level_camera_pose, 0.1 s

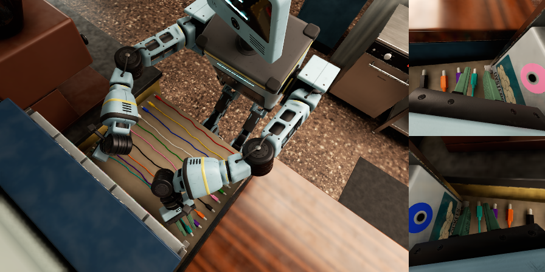R -378 853 359, -65 72 24, 34 -1 94, 28. L 0 853 58, 40 69 -60, -84 1 -54, 28. Base. Camera 899, 6 89 45, 100 -7 0
R406713340435572524534499594028 L500713265540569440416501446028 B500500500

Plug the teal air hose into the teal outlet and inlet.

R405715340434572523533499594031 L499715265540569440415502447028
